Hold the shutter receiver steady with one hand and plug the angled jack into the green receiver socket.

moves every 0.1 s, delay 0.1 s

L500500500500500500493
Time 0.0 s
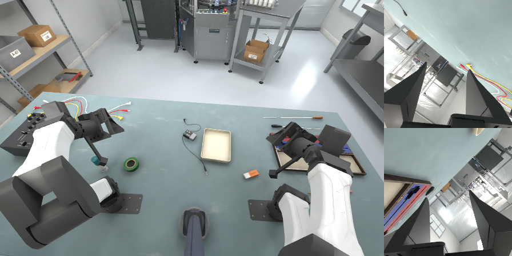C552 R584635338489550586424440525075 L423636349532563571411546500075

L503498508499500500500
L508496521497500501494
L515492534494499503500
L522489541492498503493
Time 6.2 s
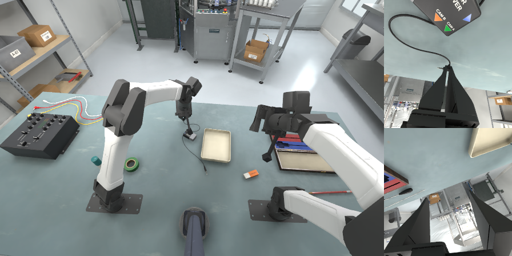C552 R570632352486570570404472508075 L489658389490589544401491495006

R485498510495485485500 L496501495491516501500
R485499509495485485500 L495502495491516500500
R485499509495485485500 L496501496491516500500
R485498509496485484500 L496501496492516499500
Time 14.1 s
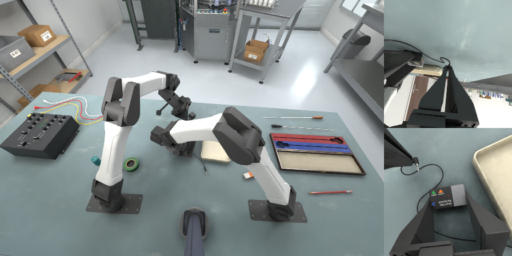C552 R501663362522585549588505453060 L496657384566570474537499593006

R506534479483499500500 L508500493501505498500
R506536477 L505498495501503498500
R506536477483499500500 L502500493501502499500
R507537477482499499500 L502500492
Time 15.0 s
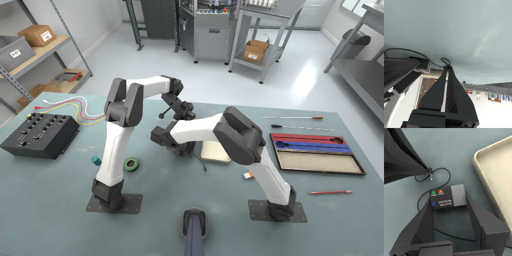C552 R501663362522585549588504453060 L498660380565569469543500590006

L502495495502502499500
L502496494502502499500
L501495495
L500495495502501499500
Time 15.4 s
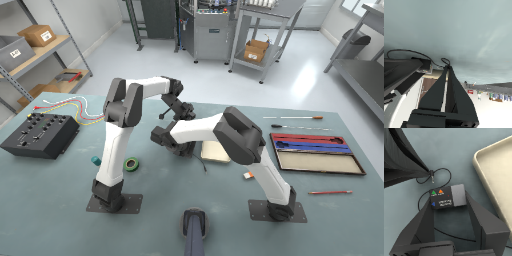C552 R501663362521585549588505453060 L498660378565570469544499590006

L501495496
L502494497
L502494499503502498500
L502494500
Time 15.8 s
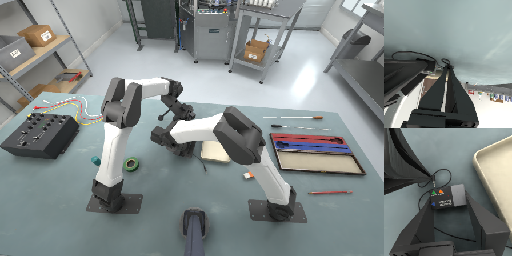C552 R501663362521585549588505453060 L498660376565569468544500590006

hold
L502494500502500499500
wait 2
L500496499501501500500
L498497497500501501500
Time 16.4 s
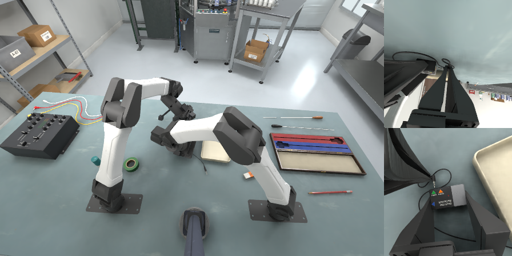C552 R501663362521585549588505453060 L497660376565570468545499589006

L498497496499500502500
L499497497
L498497498
L498498496499501501500
L497499491497501503500
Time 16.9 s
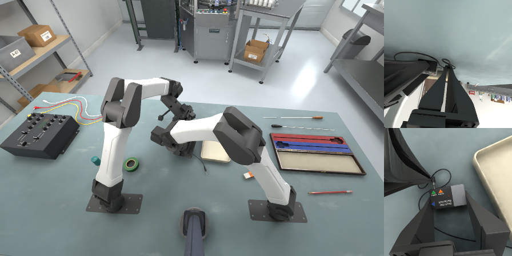C552 R501663362521585549588505453060 L497660376564570468545500589006

L495499488495500504500
L493499483493500505500
L492500479491500505500
L492500479491500505500
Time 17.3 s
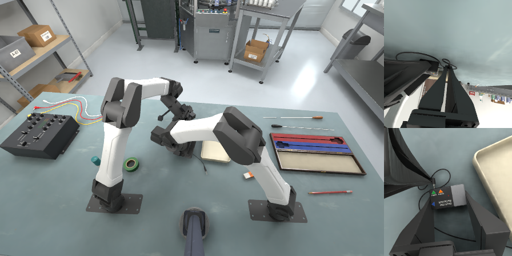C552 R501663362521585549588505453060 L497661374563570466545502589006

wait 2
R507535480483500499500 L489499475489499506500
R509534482484500499500 L486499469487498507500
R510533484485501499500 L484499463484497509500
R512532486486502499500 L481499457481497510500
